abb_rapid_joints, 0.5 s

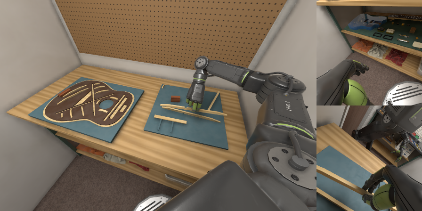R joints 78 70 -83 80 118 -105 -121, 374 -417 970, 1 0 -100, -69 73 -1, 4, tips 15 36 125, 24 54 126, 7 56 125, -10 41 58, -22 41 53. L joints -60 8 14 135 38 -47 1, 146 220 773, -8 -38 -92, -98 -13 14, 96, tips 15 12 123, 21 -106 124, 4 -106 125, -13 -107 122, -28 -104 102. Torso joints 460. Base. Head -29 46. Camera 91 -40 1432, 61 -33 -72, -48 -88 0
T_ROB_R: MoveAbsJ [77.6,69.9,-83.1,79.6,117.6,-104.7,-121.2], vmax, fine, tool0;
T_ROB_R: g_MoveTo 4.1;
T_ROB_R: Set_thumb [15.1,36.2,124.6];
T_ROB_R: Set_index [24.5,54.3,125.6];
T_ROB_R: Set_middle [6.8,56.4,124.9];
T_ROB_R: Set_ring [-9.7,41.3,58.2];
T_ROB_R: Set_little [-21.5,41.0,52.7];
T_ROB_L: MoveAbsJ [-60.2,7.7,14.3,135.5,37.8,-47.2,1.3], vmax, fine, tool0;
T_ROB_L: g_MoveTo 96.0;
T_ROB_L: Set_thumb [15.0,12.0,123.1];
T_ROB_L: Set_index [21.1,-105.7,124.2];
T_ROB_L: Set_middle [4.0,-106.2,125.3];
T_ROB_L: Set_ring [-12.5,-106.9,121.6];
T_ROB_L: Set_little [-28.1,-104.4,102.2];
Set_torso [460.3];
Set_base [0.0,0.0,0.0];
Set_head [-28.6,45.7];

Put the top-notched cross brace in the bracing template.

T_ROB_R: MoveAbsJ [77.8,69.9,-83.0,79.5,117.6,-104.9,-121.1], vmax, fine, tool0;
T_ROB_R: g_MoveTo 0.0;
T_ROB_R: Set_thumb [16.8,44.2,122.5];
T_ROB_R: Set_index [23.3,50.0,124.3];
T_ROB_R: Set_middle [6.4,52.8,123.3];
T_ROB_R: Set_ring [-9.8,41.9,57.6];
T_ROB_R: Set_little [-21.2,41.1,52.5];
T_ROB_L: MoveAbsJ [-60.1,7.7,14.4,135.4,37.8,-47.3,1.3], vmax, fine, tool0;
Set_base [1.3,1.2,0.5];
Set_head [-28.5,45.7];
